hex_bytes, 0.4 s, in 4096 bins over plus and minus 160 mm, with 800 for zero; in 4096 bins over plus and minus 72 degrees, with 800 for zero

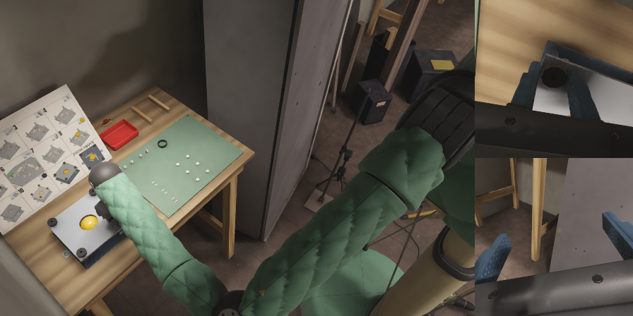R 548 1290 892, -97 14 17, 11 -34 93, 110. L -320 1044 598, 0 100 0, -55 0 -84, 33. Base. Camera 1983, 2 78 63, 100 -3 0

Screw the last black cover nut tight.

8008008008008008000007F97FB7F77FE7F42ABB35800800800
